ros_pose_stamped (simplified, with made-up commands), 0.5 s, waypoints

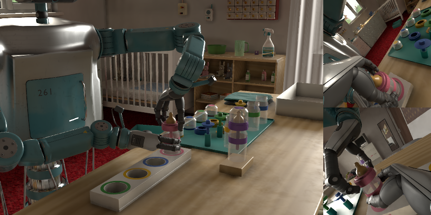R 421 234 874, 6 96 -26, 100 -7 -1, 48, tips 15 15 124, 21 78 125, 4 79 125. L 420 239 929, 0 0 -100, 99 -11 0, 70, tips 15 -4 125, 21 -89 125, 4 -89 126. Base. Camera 1260 -578 1291, -71 66 -25, 68 73 -1
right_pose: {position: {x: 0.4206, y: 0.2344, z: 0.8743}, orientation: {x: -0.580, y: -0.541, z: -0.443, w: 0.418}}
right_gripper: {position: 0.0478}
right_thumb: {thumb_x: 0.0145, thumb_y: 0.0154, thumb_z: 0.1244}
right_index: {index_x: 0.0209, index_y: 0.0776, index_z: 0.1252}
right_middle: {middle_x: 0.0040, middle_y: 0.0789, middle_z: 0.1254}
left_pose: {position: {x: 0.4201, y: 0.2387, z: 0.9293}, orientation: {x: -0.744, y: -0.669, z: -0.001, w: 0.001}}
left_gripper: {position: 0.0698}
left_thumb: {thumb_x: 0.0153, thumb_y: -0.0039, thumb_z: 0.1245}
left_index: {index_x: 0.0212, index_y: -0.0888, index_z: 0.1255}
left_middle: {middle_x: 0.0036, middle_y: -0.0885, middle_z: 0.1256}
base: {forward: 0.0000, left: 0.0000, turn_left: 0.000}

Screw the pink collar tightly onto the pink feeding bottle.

right_pose: {position: {x: 0.4205, y: 0.2347, z: 0.8739}, orientation: {x: -0.580, y: -0.540, z: -0.444, w: 0.418}}
right_gripper: {position: 0.0328}
right_thumb: {thumb_x: 0.0195, thumb_y: 0.0614, thumb_z: 0.1063}
right_index: {index_x: 0.0205, index_y: 0.0465, index_z: 0.1154}
right_middle: {middle_x: 0.0041, middle_y: 0.0612, middle_z: 0.1203}
left_pose: {position: {x: 0.4183, y: 0.2370, z: 0.9290}, orientation: {x: -0.328, y: -0.945, z: -0.001, w: 0.000}}
left_gripper: {position: 0.0690}
left_thumb: {thumb_x: 0.0149, thumb_y: -0.0044, thumb_z: 0.1245}
left_index: {index_x: 0.0212, index_y: -0.0886, index_z: 0.1255}
left_middle: {middle_x: 0.0037, middle_y: -0.0889, middle_z: 0.1256}
